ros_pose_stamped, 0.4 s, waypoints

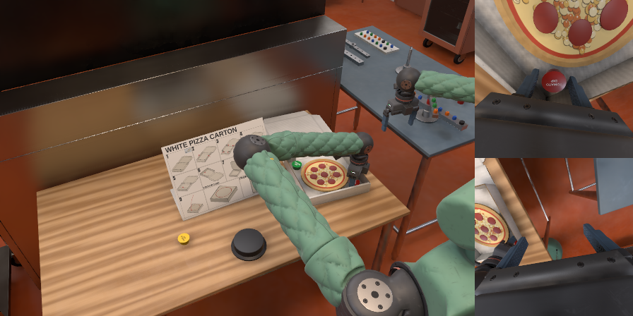R 829 -274 1019, 0 0 -100, 5 -100 0, 110. L 733 -66 837, 0 0 -100, 74 -67 0, 58. Base. Camera -331 587 2023, 75 -12 -65, -22 -97 -6
right_pose: {position: {x: 0.8292, y: -0.2739, z: 1.0192}, orientation: {x: -1.000, y: -0.024, z: 0.001, w: 0.001}}
right_gripper: {position: 0.1100}
left_pose: {position: {x: 0.7330, y: -0.0662, z: 0.8366}, orientation: {x: -0.914, y: -0.405, z: -0.002, w: 0.002}}
left_gripper: {position: 0.0578}
base: {forward: 0.0000, left: 0.0000, turn_left: 0.000}

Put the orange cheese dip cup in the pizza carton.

right_pose: {position: {x: 0.8295, y: -0.2734, z: 1.0190}, orientation: {x: -1.000, y: -0.024, z: 0.001, w: 0.000}}
right_gripper: {position: 0.1098}
left_pose: {position: {x: 0.7330, y: -0.0639, z: 0.8748}, orientation: {x: -0.915, y: -0.404, z: 0.003, w: -0.002}}
